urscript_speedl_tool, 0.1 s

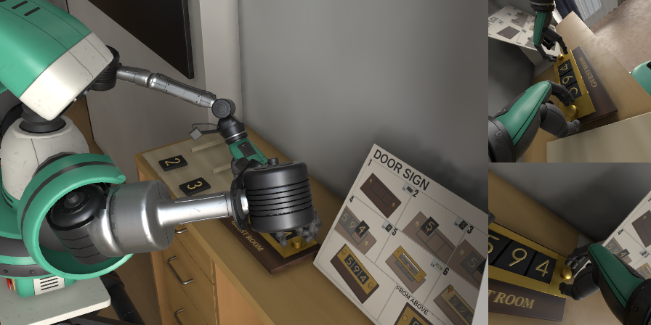R 83 837 1037, 1 100 -1, 94 0 35, 38, tips 15 20 124, 24 73 126, 6 73 125, -10 40 65, -21 39 59. L -24 842 1225, -2 100 2, -62 -3 78, 38, tips 15 -20 124, 24 -73 125, 6 -73 125, -10 -41 65, -22 -40 58. Base. Camera 1701, -2 52 85, 100 4 0

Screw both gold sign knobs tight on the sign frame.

speedl(in_tool([0.002, -0.008, -0.001, -0.02, -0.02, -1.25]), a=5) # right
rq_move(154) # right
set_thumb([0.000, 0.000, 0.000]) # right
set_index([0.000, 0.000, 0.000]) # right
set_middle([0.000, 0.000, 0.000]) # right
set_ring([0.000, 0.000, 0.000]) # right
set_little([0.000, 0.000, 0.000]) # right
speedl(in_tool([0.006, 0.005, -0.007, -0.04, -0.02, -1.39]), a=5) # left
rq_move(155) # left
set_thumb([0.000, 0.000, 0.000]) # left
set_index([0.000, 0.000, 0.000]) # left
set_middle([0.000, 0.000, 0.000]) # left
set_ring([0.000, 0.000, 0.000]) # left
set_little([0.000, 0.000, 0.000]) # left
set_base([0.000, 0.000, 0.00])
